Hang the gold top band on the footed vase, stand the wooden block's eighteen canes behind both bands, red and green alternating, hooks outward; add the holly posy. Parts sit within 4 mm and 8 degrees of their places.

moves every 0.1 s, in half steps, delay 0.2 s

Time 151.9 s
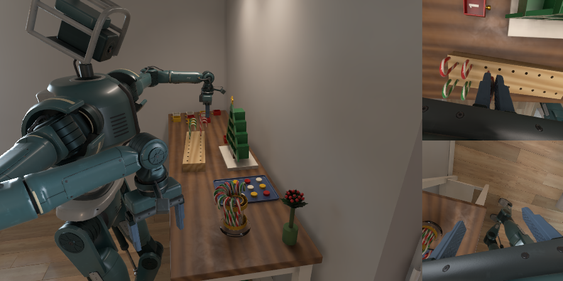C523 R468613370500600500420500440096e409561325 L493616610497600499495499400008e420562594

L508418415497536500500
L514446415496560501500
L520470418496582501500
L524488417496598501500
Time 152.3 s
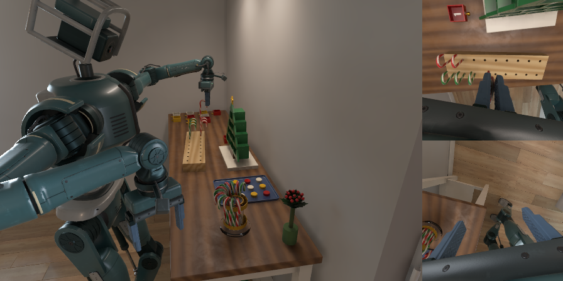C523 R468613370500600500420500440096e409561325 L494597593498600499473499404008e423560594

L524498417497606500500
L525500412496610499500e537488491
L525500409496610499500e540486489
L527500405496610499500e551484486
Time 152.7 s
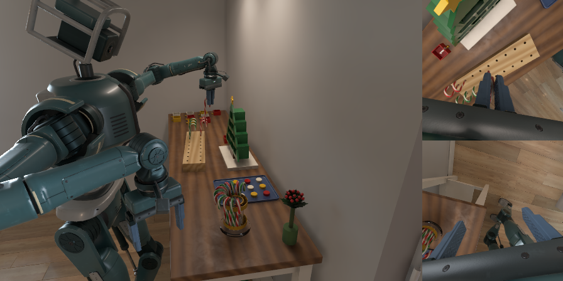C523 R468613370500600500420500440096e409561325 L498595576497600500417498445008e430559593

L528502404497610500500e557488483
L530500402497610500500e561484479
L528500404497608500500
L528500404496608499500
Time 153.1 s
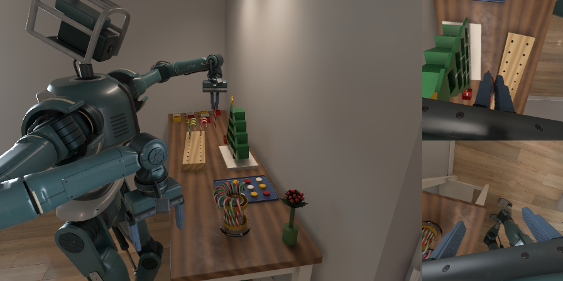C523 R468613370500600500420500440096e409561325 L504595556497600500402498521008e441556589

L527500402496610499500
L530500402497610500500
L528500404497610500500e568486455
L528500404499608499500
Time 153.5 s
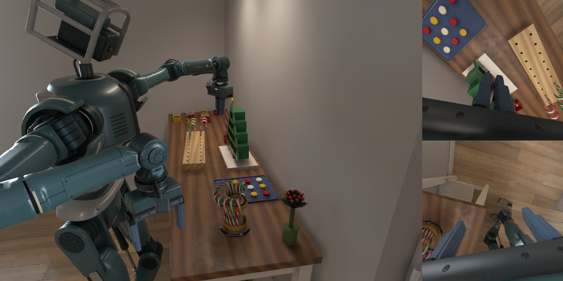C523 R468613370500600500420500440096e409561325 L509595535498600499446500584008e455554582

L528500404497608497500
L528500401499610499500
L530500402499610499500
L530500402499610499500
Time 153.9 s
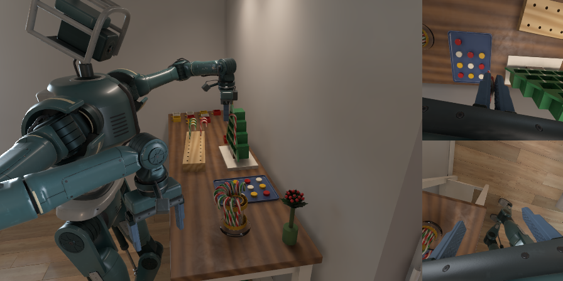C523 R468613370500600500420500440096e409561325 L515595515499600499521501598008e469552571

L528500404499610499500e552494428
L527500402499610499500
L527498402499610499500
L528500401499610499500
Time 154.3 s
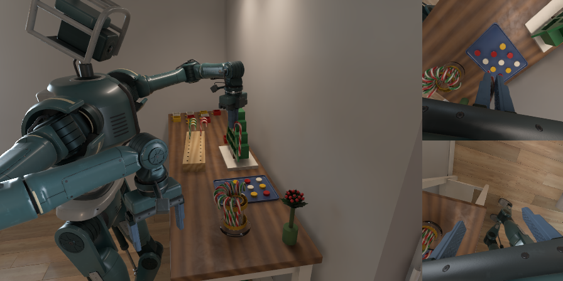C523 R468613370500600500420500440096e409561325 L521595495499600500584501554008e481551555

L530500400499610499500
L532500394500610500500
L532502391500606500500
L527506402499592499500
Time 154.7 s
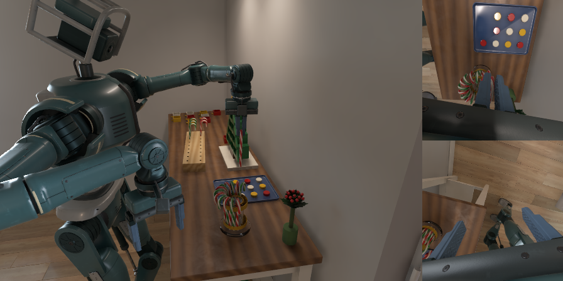C523 R468613370500600500420500440096e409561325 L526595474500600499598500478008e489551535

L521512422500574497500
L514514452500546497500
L508512477499522499500
L503508494
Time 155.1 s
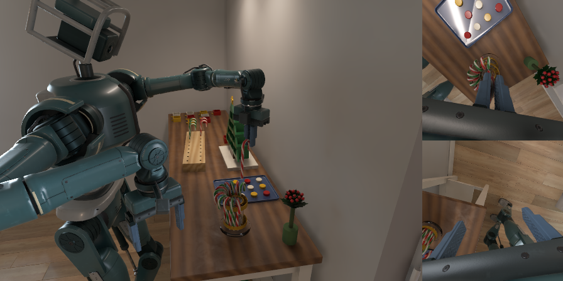C523 R468613370500600500420500440096e409561325 L531597455500600500568500426008e491552517

hold
L500500500500500500500
hold
hold
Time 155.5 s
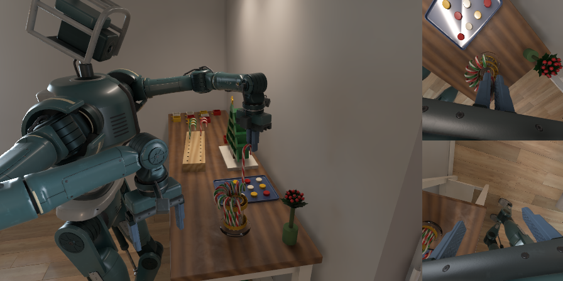C523 R468613370500600500420500440096e409561325 L532598453500600499564499423008e491553517

L499506501
L499514501
L501528501
L503540500
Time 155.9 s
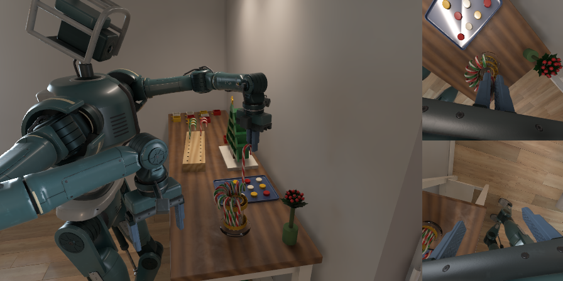C523 R468613370500600500420500440096e409561325 L532599453500600499564499423008e491553517

L501552501
L500558500
L500562500
L500564500
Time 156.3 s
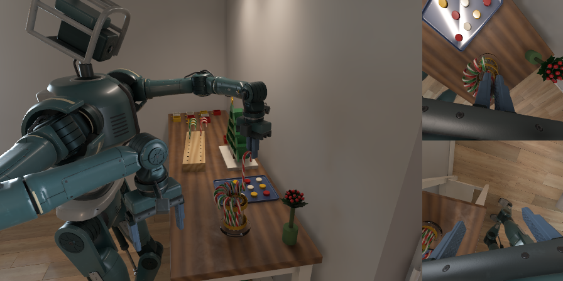C523 R468613370500600500420500440096e409561325 L532608453500600499564499423008e491558518

L499570501
L500574503
L500572503
L500564500
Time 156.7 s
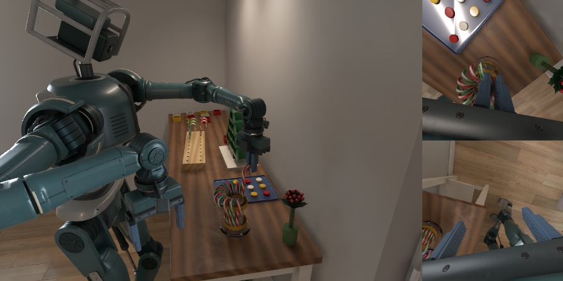C523 R468613370500600500420500440096e409561325 L532622454500600499564499423008e491566518

L500552500
L499538501
L501522501
L500512500500502500503
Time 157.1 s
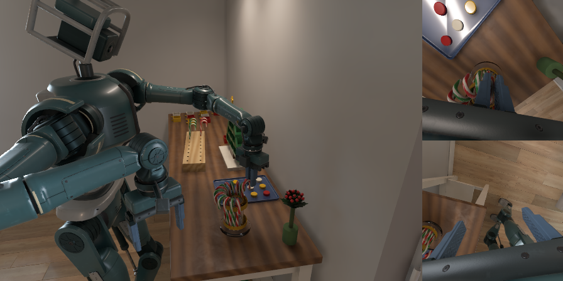C523 R468613370500600500420500440096e409561325 L532634454500600499564499423008e491571517

L500506500
hold
hold
hold
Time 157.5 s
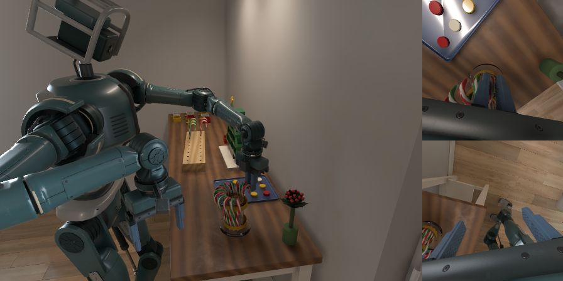C523 R468613370500600500420500440096e409561325 L532637454500600499563499423011e491572517

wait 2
L500490500
L500480500
L499458501500496500500
L496442507500492500500
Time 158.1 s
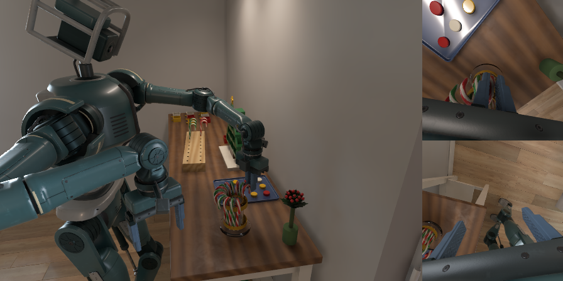C523 R468613370500600500420500440096e409561325 L532635454500600499563499423011e491571517

L486440528500472500500
L473452552500450500500
L458472579500422500500
L448490598499402501503
